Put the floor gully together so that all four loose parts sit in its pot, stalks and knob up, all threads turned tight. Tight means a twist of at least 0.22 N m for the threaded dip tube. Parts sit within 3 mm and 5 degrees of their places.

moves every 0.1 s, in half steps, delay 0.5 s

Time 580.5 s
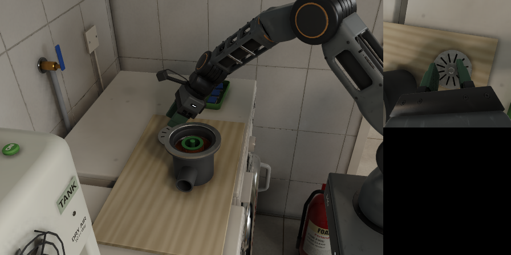C535 R481647462441580492487500599039e561558419

hold
R498508504500500500497
R497518507500500500491
R497528507
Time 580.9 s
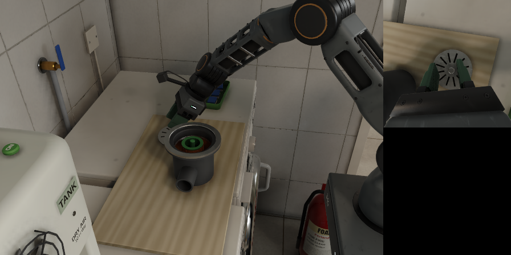C535 R481648462441580492487500599039e561558419

R497530507500500500489
R499526503
R500518500
R502510499
R500504500
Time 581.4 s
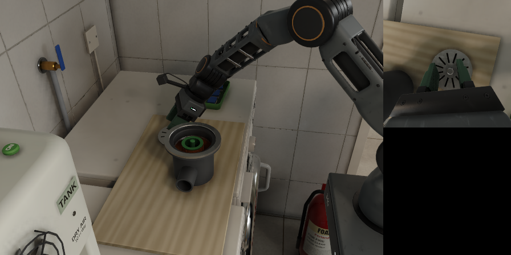C535 R481650463441580492487500599039e560559420

hold
R500500500500500500472
hold
hold
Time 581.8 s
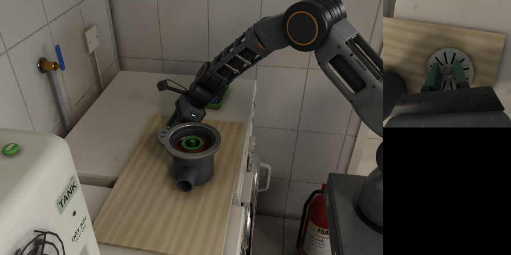C535 R481655464441580492487500599028e559562422

hold
hold
hold
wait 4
R500480500
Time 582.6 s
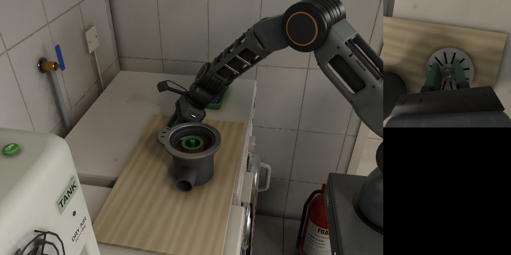C535 R481655464441580492487500599025e559563422

R500458500
R499428498
R502408496
R504398485
R510398472
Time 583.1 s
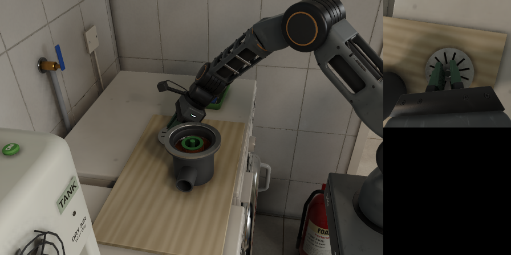C535 R481655464441580492487500599016e559563422

R514410449
R519424429
R527448412
R530468402
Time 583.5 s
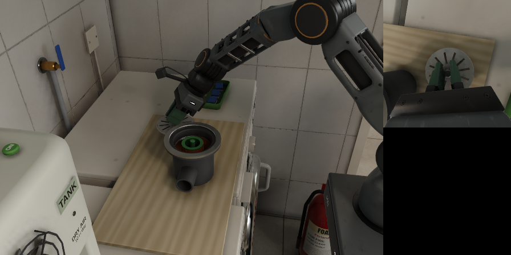C535 R481642463441580492487500599015e562556418

R531484399
R529496400
R527506414
R521512438
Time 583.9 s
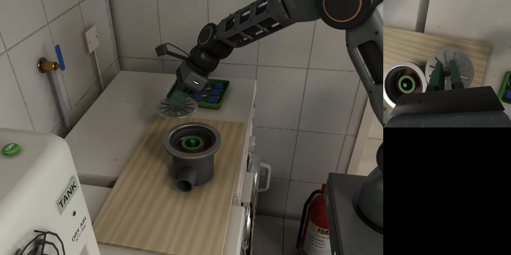C535 R484623453441580493487500599015e571545408

R511518466
R505520487
R502518496
R500510500500498500500
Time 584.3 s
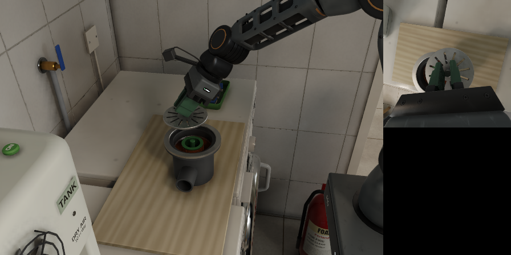C535 R490619432441580493487500599015e581538395

R500504500
R501502502
hold
R500500500
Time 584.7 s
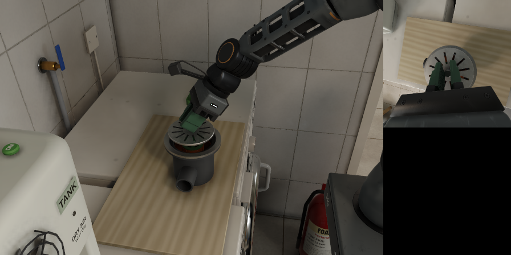C535 R493623423441580492487500599015e584536392

R500500500
hold
hold
R503502501
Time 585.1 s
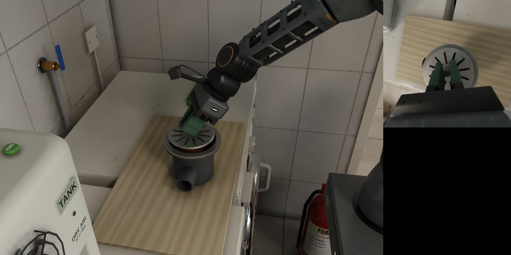C535 R493625423441580492486500599015e583537392

R503508501
R502512499
R502510499
R502510499
R503508501
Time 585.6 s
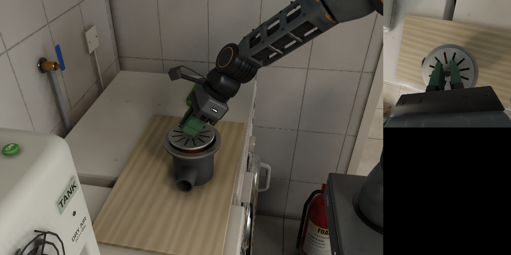C535 R493625423441580492486500599015e582537393

R500508500
hold
hold
R500498500
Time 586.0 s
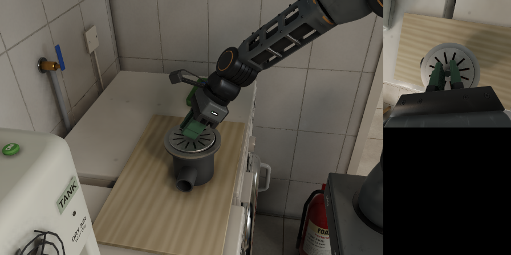C535 R493628423441580492486500599015e581537393

hold
hold
hold
R500500500500500500517
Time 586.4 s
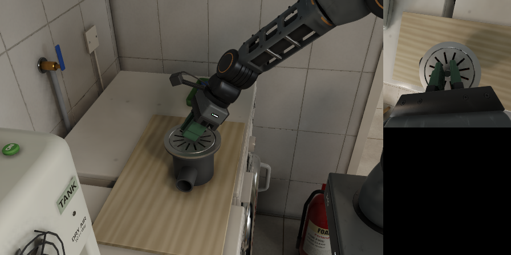C535 R493629423441580492486500599015e581537394

hold
hold
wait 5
R500486500
R502466499500500500515
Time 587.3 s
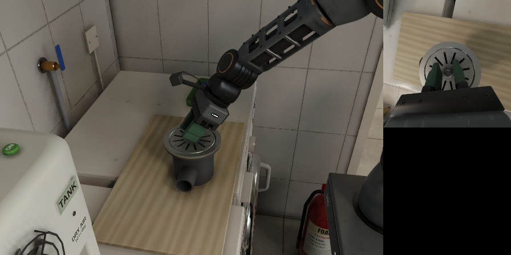C535 R493629423441580492486500599031e581537394

R508442502
R516428502500500500530
R519426504
R518434502500500500524
R514452503
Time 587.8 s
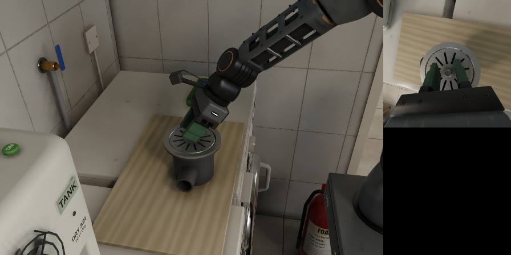C535 R493627423441580492486500599032e581537393

R508468502499500498508
R504480502
R503488501500500500500
hold
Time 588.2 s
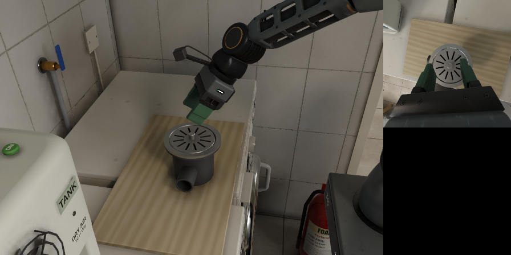C535 R497612424441580492486500599058e590535389

hold
hold
hold
hold
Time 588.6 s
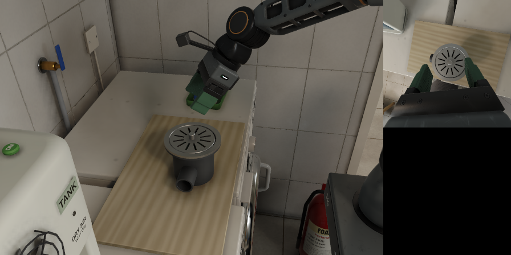C535 R498606424441580492486500599070e594534386

hold
hold
hold
hold
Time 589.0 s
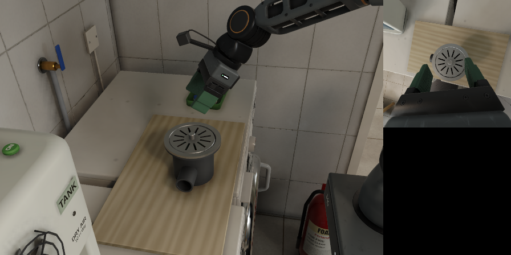C535 R499606424441580492486500599070e594534386

hold
hold
hold
hold
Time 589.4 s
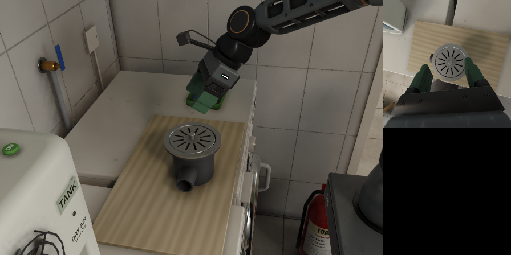C535 R499606424441580492486500599070e594534386

done
